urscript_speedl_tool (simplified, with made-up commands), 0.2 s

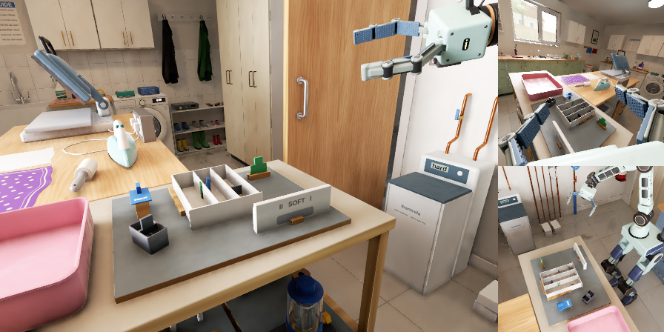R 198 -3 556, -95 16 27, 19 -40 90, 138. Base. Camera 348, -1 35 94, 100 4 0

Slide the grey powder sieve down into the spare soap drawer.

speedl(in_tool([-0.040, 0.078, 0.207, -0.13, -0.17, 0.14]), a=5)
rq_move(0)
set_base([0.000, 0.000, 0.00])
